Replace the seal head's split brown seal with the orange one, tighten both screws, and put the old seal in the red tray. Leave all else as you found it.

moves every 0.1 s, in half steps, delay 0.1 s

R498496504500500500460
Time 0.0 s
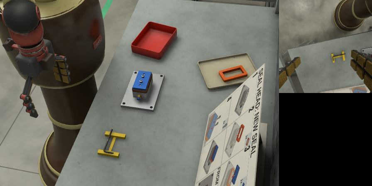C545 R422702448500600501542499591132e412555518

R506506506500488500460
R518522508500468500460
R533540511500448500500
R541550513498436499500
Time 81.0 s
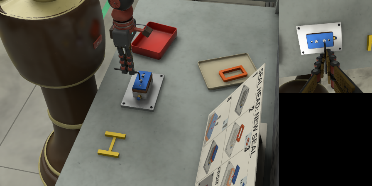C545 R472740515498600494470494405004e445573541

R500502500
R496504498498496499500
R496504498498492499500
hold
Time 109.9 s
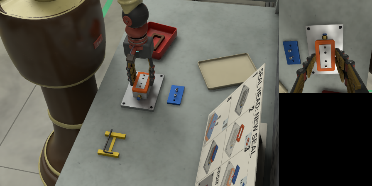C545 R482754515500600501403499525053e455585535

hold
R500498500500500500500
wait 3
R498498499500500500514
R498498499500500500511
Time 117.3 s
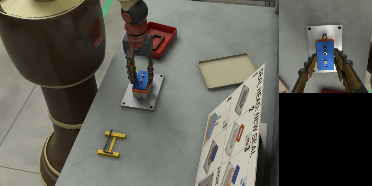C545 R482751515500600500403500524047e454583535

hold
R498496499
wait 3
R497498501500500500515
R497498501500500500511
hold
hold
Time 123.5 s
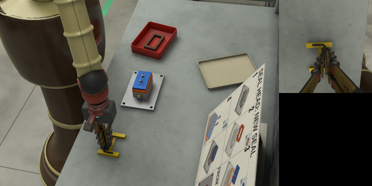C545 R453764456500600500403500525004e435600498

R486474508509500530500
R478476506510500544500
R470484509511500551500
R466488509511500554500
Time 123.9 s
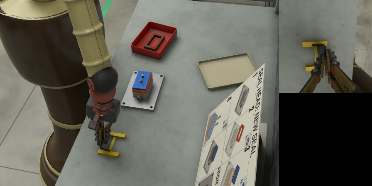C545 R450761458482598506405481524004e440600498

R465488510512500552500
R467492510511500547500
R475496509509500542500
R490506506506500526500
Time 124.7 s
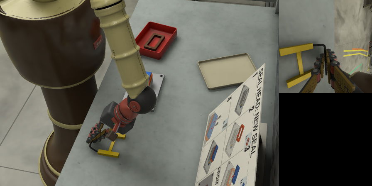C545 R443762459438577516426436519004e456618494

R513484498495500484500
R506488501494500481500
R506490501494500478500
R504492500493500476500
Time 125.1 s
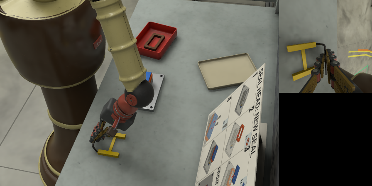C545 R446759458446583514420444521004e453612496

R504492500494500474500
R504492500493500471500
R504494500491498470500
R502494501492498473500
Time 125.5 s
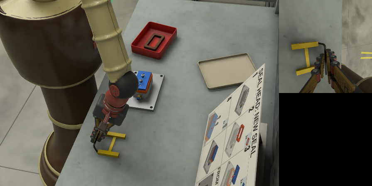C545 R447759458460591510412459523004e446604498

R501494503494500474500
R501494503495500472500
R501496503493500471500
R498496504494500474500
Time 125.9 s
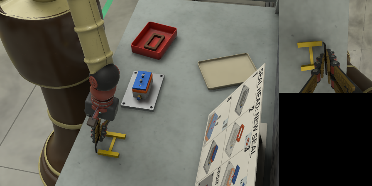C545 R448758458482598504405482524004e438597499

R498490504495500479500
R497474501497500485500
R496460503498500492500
R498450504497500496500
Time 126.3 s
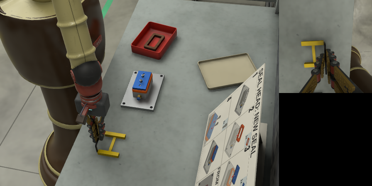C545 R448756458498600500403498525004e432592500

R500454504
R498470504
hold
hold
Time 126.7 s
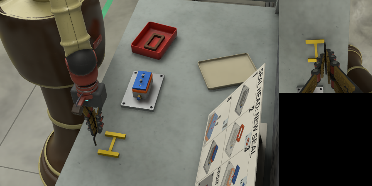C545 R447748458500600499403500525004e430586504

hold
R514482528500502500500
R531466556
R543456576502502501500
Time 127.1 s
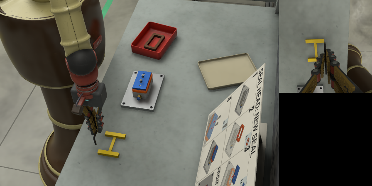C545 R448747460500600500403500525004e430584506

R548456588502502501500
R551460590502504501500
R553470591
R554482593504504500500
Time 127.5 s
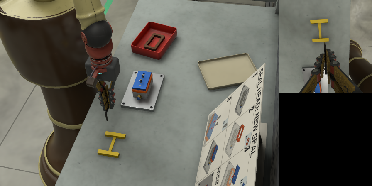C545 R459738478498600499404499527004e435575519

R555492596
R556496597503504499500
R555498599503504499500
R554500601
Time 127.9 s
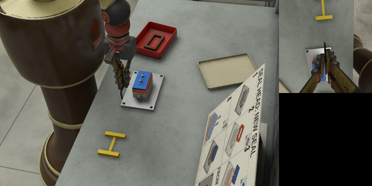C545 R469736495497600500404497529004e442572531

R555500599503504499500
R556500594504504500500
R550500587504504500500
R538502564
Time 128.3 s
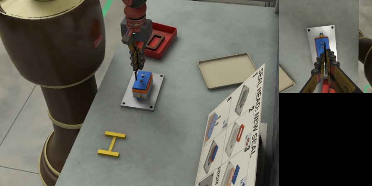C545 R482737519496600500405496532004e450571542

R524504540
R512502520
R504500509
hold
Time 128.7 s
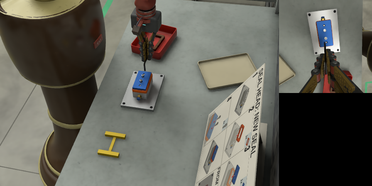C545 R488738529496600501406496533004e455572547

hold
hold
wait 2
R496498498
hold
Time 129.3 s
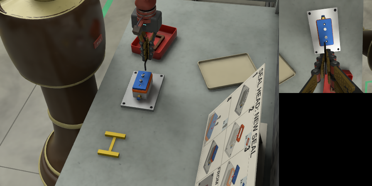C545 R489738530496600502406496533004e455572547

hold
hold
R491500495500496500500
R485504490499490502500
R482506488499490502500
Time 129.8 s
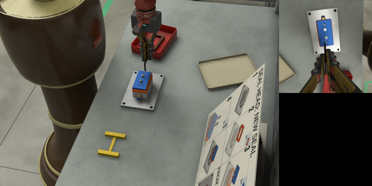C545 R488738529496600502405496532004e455572546

R485506490500492500500
R489504494500494500500
R493502496500496500500
R496502498500496500500
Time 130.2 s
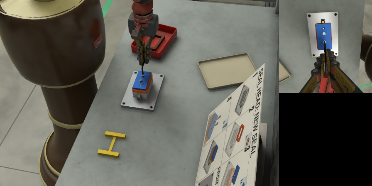C545 R486740527495600501404495526004e455573545

R496504500
R497504501500504500500
R498506499500508500500
R498504499500506500500
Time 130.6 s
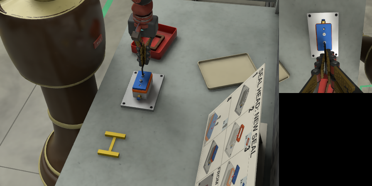C545 R486741527495600501403495525004e455574544

hold
hold
R511498492500548500500
R525496484500596500500
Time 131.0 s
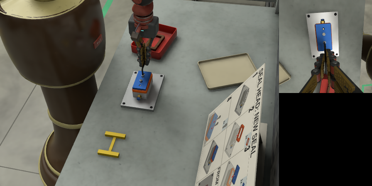C545 R486742527495600501404495528004e456574544

R525496475500614500500
R521496470498614499500
R511496467498614499500
R504496463499612497500
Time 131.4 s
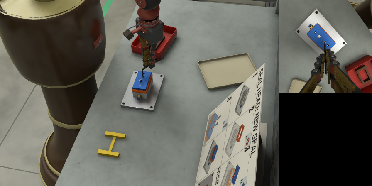C545 R491742522496600504452494588004e458576541

R495496463499612497500
R490496465498614499500
R482496467499614502500
R477498471499612502500
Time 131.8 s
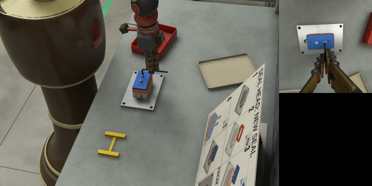C545 R491741515502600505536495593004e456576536

R471498477500612500500
R467496482500612500500
R463496489500614500500
R463498496499612502500
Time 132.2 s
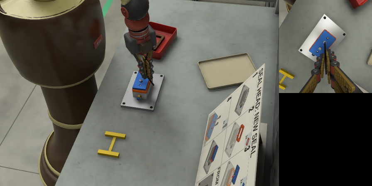C545 R486742510505600502594495534004e453575532

R466498504499604502500
R470498509500598500500e501492498
R474498511500592500500e502496505
R478498515500584500500
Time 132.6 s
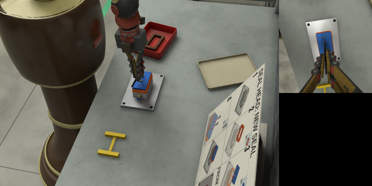C545 R479742510505600498590495456004e452572531

R480496519500582500500
R484496521502584501500
R487496525502588501500
R490496526500586500500
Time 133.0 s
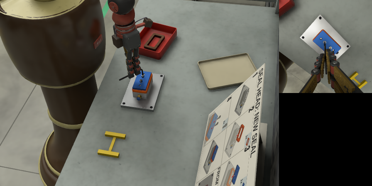C545 R475742514503600496546495411004e451571535

R495498522498572499500
R498498517501558498500
R501496514501552498500
R500496512500544500500
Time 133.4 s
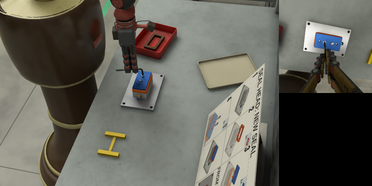C545 R474742519500600494498494400004e447573542

R499488497500496500500
R495478479501440498500
R496478470500412500500
R500490470500406500500
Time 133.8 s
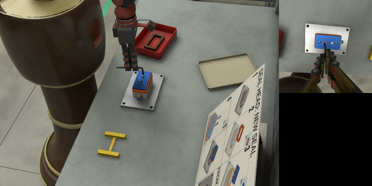C545 R474739519500600495496495400004e445572543

R506496472500404500500
R512498474499404502500
R517498477499404502500
R520498481500402500500
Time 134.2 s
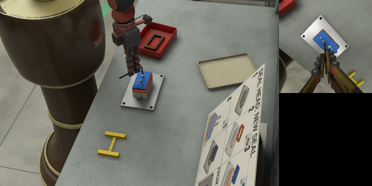C545 R476739512503600497563495422004e448570536

R526496482500398500500
R529496489500394500500
R534496496500390500500
R537496504498386499500
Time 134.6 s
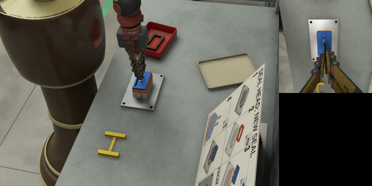C545 R482739509504600500599496488004e449572534

R535496510498386499500
R532498520500386500500
R529498527500386500500
R521498532500386500500
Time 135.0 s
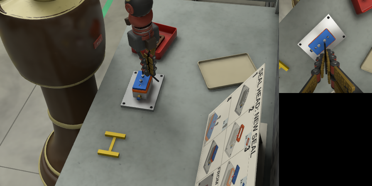C545 R489739510503600503581496559004e452574535

R516498538500386500500
R506498542500386500500
R497498544500386500500
R487498541502386501500
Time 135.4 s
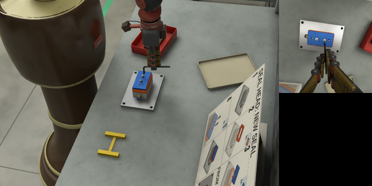C545 R494739519499600504497496600004e456575540

R479498539502386501500
R473498533501386498500
R465500526501386498500
R458500518500386500500
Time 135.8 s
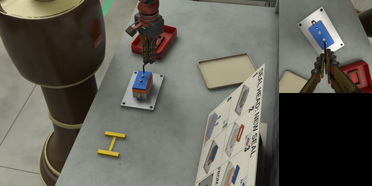C545 R490739527496600502422495562004e455574545

R453498511499386502500
R460498503499402502500
R470498497500430500500
R484498496500458500500
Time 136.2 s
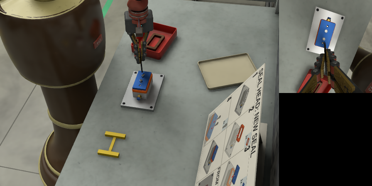C545 R481739530495600499401495485004e452572547

R492498498
R498498499499496502500
Re458520523
R497496501
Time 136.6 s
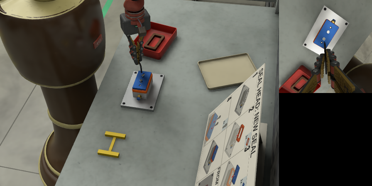C545 R479740529495600498406495466004e452572547

R497498496501500498500
R500500488503498499500
R501500485504498502500
R502500488504498502500
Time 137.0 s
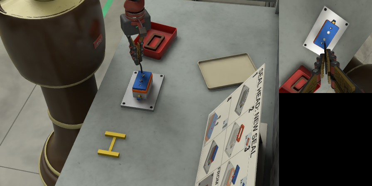C545 R479740529495600498406495466004e452572546

R498502495
R498504499
R497504501
R499504502498506499500
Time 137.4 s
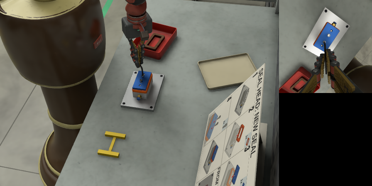C545 R480741527494600500407495465004e453573544

R500504500500508500500
hold
hold
R512498502500550500500
